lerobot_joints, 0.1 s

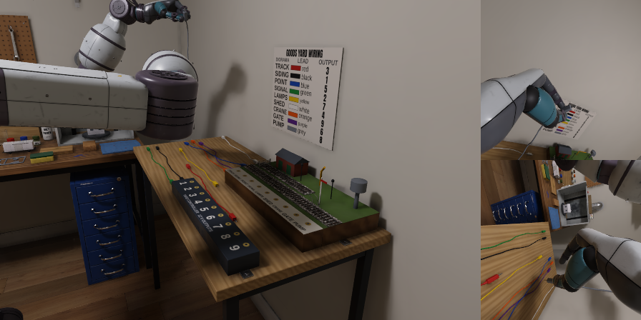R joints 109 6 -83 89 71 -43 -45, 716 366 205, 62 29 -73, -44 90 -1, 17, tips 21 32 153, 23 84 155, 8 54 93. L joints 74 49 4 102 82 -65 52, 765 378 549, 35 -87 -35, -92 -26 -28, 0, tips 21 -43 153, 24 -70 155, 9 -55 79. Torso joints 431. Base. Camera 417 -832 445, 41 85 -33, 90 -43 1
{"right_j1.pos": 109.3, "right_j2.pos": 5.9, "right_j3.pos": -83.1, "right_j4.pos": 88.9, "right_j5.pos": 71.2, "right_j6.pos": -42.8, "right_j7.pos": -45.0, "right_grip.pos": 14, "right_thumb_x.pos": 21.2, "right_thumb_y.pos": 31.7, "right_thumb_z.pos": 153.3, "right_index_x.pos": 22.8, "right_index_y.pos": 83.9, "right_index_z.pos": 154.7, "right_middle_x.pos": 8.5, "right_middle_y.pos": 54.4, "right_middle_z.pos": 92.6, "left_j1.pos": 73.5, "left_j2.pos": 48.7, "left_j3.pos": 4.1, "left_j4.pos": 102.2, "left_j5.pos": 81.6, "left_j6.pos": -65.0, "left_j7.pos": 51.6, "left_grip.pos": 0, "left_thumb_x.pos": 21.2, "left_thumb_y.pos": -43.0, "left_thumb_z.pos": 152.6, "left_index_x.pos": 24.4, "left_index_y.pos": -69.6, "left_index_z.pos": 155.0, "left_middle_x.pos": 8.6, "left_middle_y.pos": -55.0, "left_middle_z.pos": 79.4, "t1.pos": 430.6, "forward.pos": 0.0, "left.pos": 0.0, "turn_left.pos": 0.0}

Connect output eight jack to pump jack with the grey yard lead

{"right_j1.pos": 107.5, "right_j2.pos": 3.8, "right_j3.pos": -84.4, "right_j4.pos": 85.3, "right_j5.pos": 64.3, "right_j6.pos": -41.0, "right_j7.pos": -41.6, "right_grip.pos": 14, "right_thumb_x.pos": 21.0, "right_thumb_y.pos": 32.1, "right_thumb_z.pos": 153.5, "right_index_x.pos": 23.0, "right_index_y.pos": 84.8, "right_index_z.pos": 154.7, "right_middle_x.pos": 8.4, "right_middle_y.pos": 54.4, "right_middle_z.pos": 92.3, "left_j1.pos": 73.5, "left_j2.pos": 48.7, "left_j3.pos": 4.2, "left_j4.pos": 102.3, "left_j5.pos": 81.6, "left_j6.pos": -65.0, "left_j7.pos": 51.7, "left_grip.pos": 0, "left_thumb_x.pos": 23.7, "left_thumb_y.pos": -55.9, "left_thumb_z.pos": 148.6, "left_index_x.pos": 26.6, "left_index_y.pos": -55.2, "left_index_z.pos": 149.9, "left_middle_x.pos": 8.6, "left_middle_y.pos": -55.1, "left_middle_z.pos": 79.4, "t1.pos": 430.6, "forward.pos": 0.0, "left.pos": 0.1, "turn_left.pos": 0.0}
